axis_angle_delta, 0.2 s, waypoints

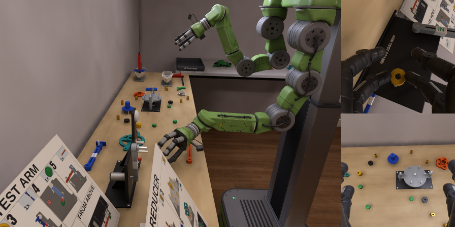R 538 -221 1192, 79 -1 -61, -1 -100 0, 126, tips 18 -74 147, 18 74 147, -18 74 147, -18 -74 147. L 596 377 878, 67 70 -24, -1 33 94, 33, tips 18 24 147, 18 -24 146, -18 -17 145, -18 17 146. Base. Camera 573 1164 1375, 0 -92 -39, -100 -1 3

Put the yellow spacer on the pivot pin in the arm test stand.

right position: 0.0 0.0 0.0; thumb: 0.0 0.0 0.0; index: 0.0 0.0 0.0; middle: 0.0 0.0 0.0; ring: 0.0 0.0 0.0
left position: 0.7 0.0 0.0; rotation: -0.70 0.41 0.58 0.4; gripper: 3.3; thumb: 0.0 0.0 0.0; index: 0.0 -0.1 0.1; middle: 0.0 1.8 -0.8; ring: 0.0 -1.7 -0.8
base: 0.0 0.0 0.0
